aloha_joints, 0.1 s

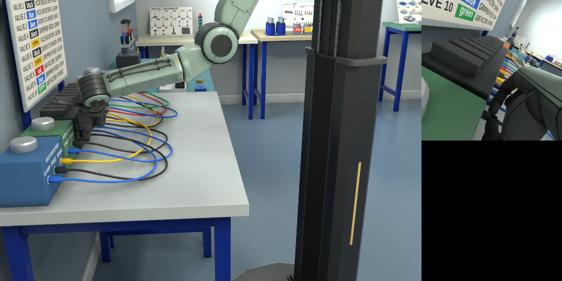R joints 3 23 57 -53 -83 113, 620 -208 899, 14 -29 -95, -24 -94 25, 1, tips 21 42 129, 26 68 132, 8 55 75, -14 52 67. Torso joints 828. Base. Camera 667 1139 1357, -29 -89 -35, -95 32 -1
[0.044, 0.395, 0.988, -0.927, -1.450, 1.972, 0.00, 0.021, 0.042, 0.129, 0.026, 0.068, 0.132, 0.008, 0.055, 0.075, -0.014, 0.052, 0.067, 0.828, 0.000, 0.000, 0.000]

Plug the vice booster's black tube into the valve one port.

[0.045, 0.400, 0.982, -0.928, -1.445, 1.972, 0.02, 0.022, 0.041, 0.129, 0.025, 0.069, 0.132, 0.008, 0.055, 0.075, -0.014, 0.052, 0.067, 0.828, 0.000, 0.000, 0.000]
